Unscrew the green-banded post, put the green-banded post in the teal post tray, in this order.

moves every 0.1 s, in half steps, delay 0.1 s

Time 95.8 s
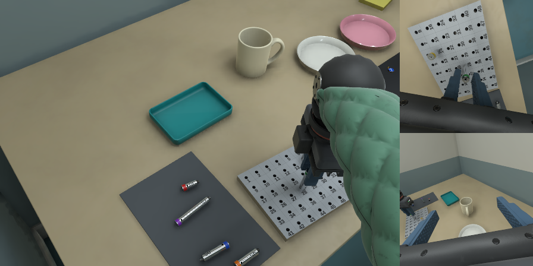C551 R603577440405529492488491599110e748631491 L548643339500600500490500400022e549557215

L502498499498614501500e489516510
L502498499498614501500
L502498499500616500500
L503496501500590500500
L504496499500546500500
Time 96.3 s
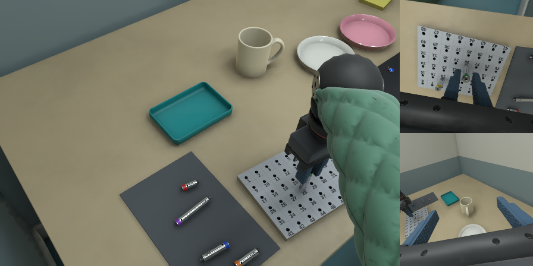C551 R603577440405529492488491599110e748631491 L548643339500600500410500457022e547561215

hold
hold
L502498499500500500478
hold
hold
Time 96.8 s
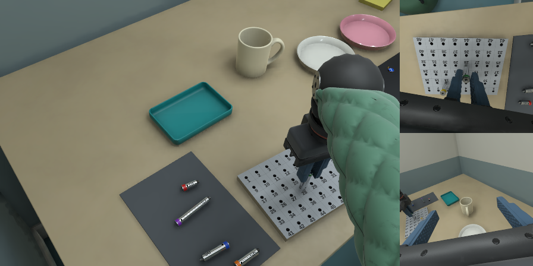C551 R603577440405529492488491599110e748631491 L548643339500600500405500468012e547561215

hold
L503496501500474500500e494500513
L503496501500430500500
L502494499500398500500
L502494499500388500500e501484515
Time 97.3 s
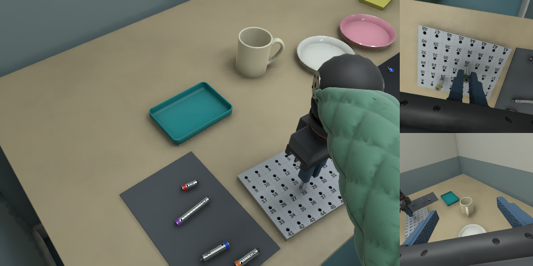C551 R603577440405529492488491599110e748631491 L548643339500600500421500439011e547561215

L502494499500386500500
L502492499500386500500e501482515
L502492499500386500500e500480519
L502492499500386500500e501478516
L502492499500384500500e502476518
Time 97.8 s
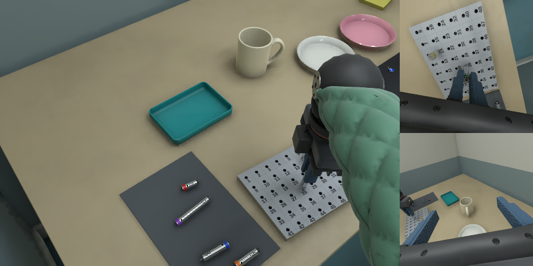C551 R603577440405529492488491599110e748631491 L548643339500600500511500401011e548557216

L502492499498384501500e501476521
L502492499498386501500e501476516
L502492499500386500500
L501492497501386502500
L501492497498386501500e505468522
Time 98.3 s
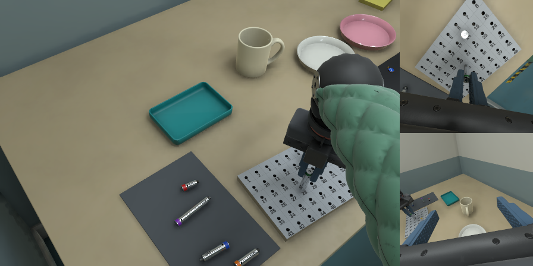C551 R603577440405529492488491599110e748631491 L548643339500600500588500452011e550552217

L501492497498386501500e503470522
L502492499498386501500e504468524
L504492499498384501500
L504492499500386500500
L504492499500386500500e509462527
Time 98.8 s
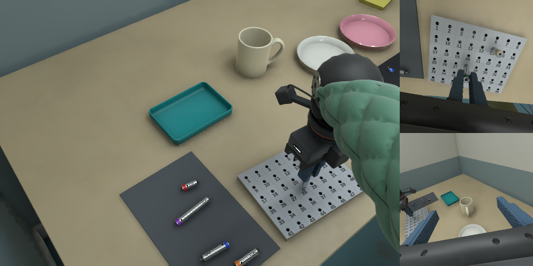C551 R603577440405529492488491599110e748631491 L548642339500600500586500551011e553544219

L504492499498384501500e509462528
L504492499498386501500
L504492499500386500500
L504492499500386500500
L504492499500386500500e515452539
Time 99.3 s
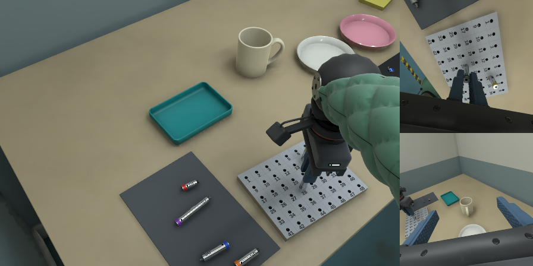C551 R603577440405529492488491599110e748631491 L548642339500600501489499599011e557534223

L504492499498384501500e516450543
L504492499498384501500
L504492499500386500500
L504492501500386500500
L502492499498410501500e521456552
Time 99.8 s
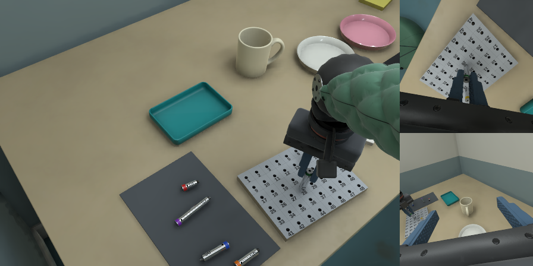C551 R603577440405529492488491599110e748631491 L548642339500600501409500540011e564520231

L502492499498454501500e507480534
hold
hold
L502492499500500500500
L502492499500500500510
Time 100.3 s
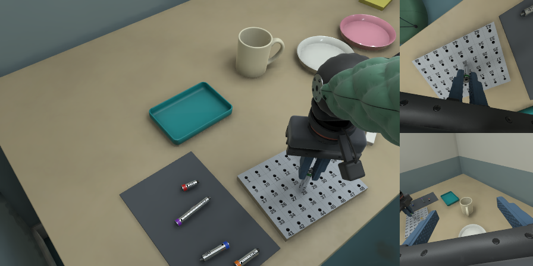C551 R603577440405529492488491599110e748631491 L548642339500600500401500511012e567514236

hold
hold
hold
L502500499500524500500
L502500499500568500500
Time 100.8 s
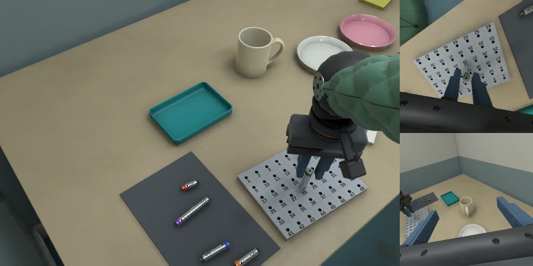C551 R603577440405529492488491599110e748631491 L548642339500600500401500512022e568514236

L502500499500602500500
L501498497500612500500e458564470
L501496497500614500500
L501498497500612500500
L502498499500614500500
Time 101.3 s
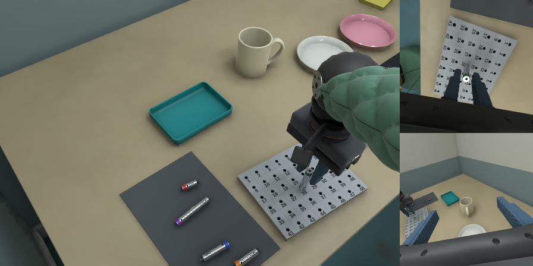C551 R603577440405529492488491599110e748631491 L548642339500600500450500587022e560527228

L502498499500614500500e471552489
L502496499500614500500
L502496499500616500500
L504498501500612500500e478538497
L504498499500612500500
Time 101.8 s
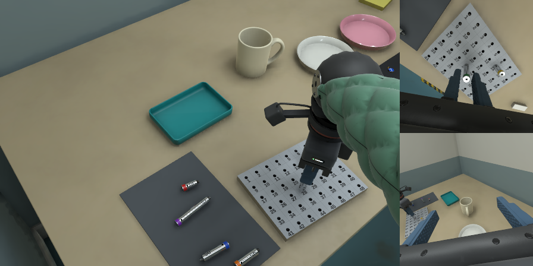C551 R603577440405529492488491599110e748631491 L548642339500600499550500587022e555538222

L502498499502612499500
L502496499502612499500
L502498499500614500500e484532501
L502496499500614500500
L502498499500614500500
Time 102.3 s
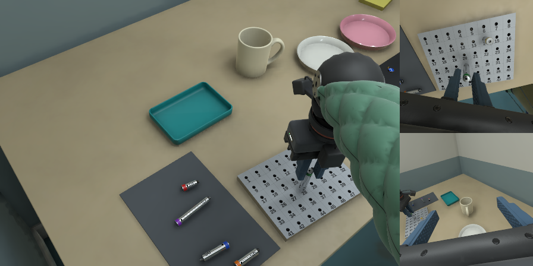C551 R603577440405529492488491599110e748631491 L548642339500600500600500502022e551548218

L502496499500614500500e487522504
L504496501500616500500
L502498499500614500500
L502498499500616500500e489520506
L502498499500614500500
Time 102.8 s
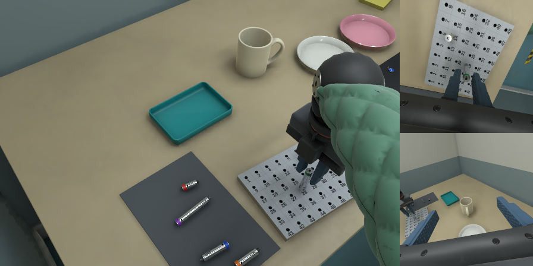C551 R603577440405529492488491599110e748631491 L548642339500600500553500415022e549554217

L503498501500616500500
L503496501500612500500e489514506
L504496499500614500500
L504498499500614500500
L502496499500614500500e491514505
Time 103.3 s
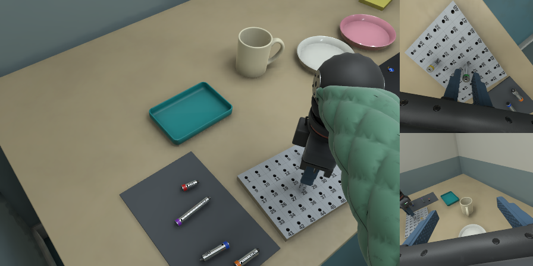C551 R603577440405529492488491599110e748631491 L548642339500600500453500412022e548559215

L502498499500612500500
L502498499500590500500
L502496499500546500500
hold
hold
